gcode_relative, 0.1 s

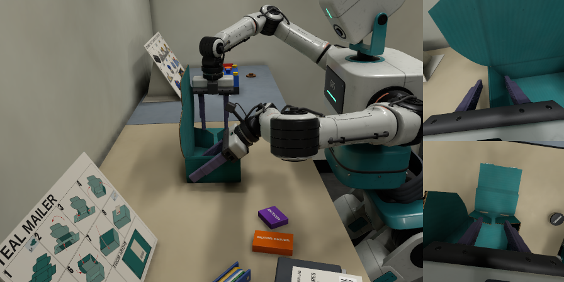R 492 -116 885, 1 0 -100, -100 0 -1, 63. L 540 104 839, 79 0 -61, 0 -100 0, 65. Base. Camera 424 1029 1358, 7 -91 -42, -100 -5 -5

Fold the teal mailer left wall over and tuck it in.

T1 G91 G1 X0.0 Y0.0 Z0.0 A0.0 B0.0 C0.0 S62.5
T2 G91 G1 X0.5 Y0.1 Z-0.3 A0.0 B0.0 C0.0 S65.1
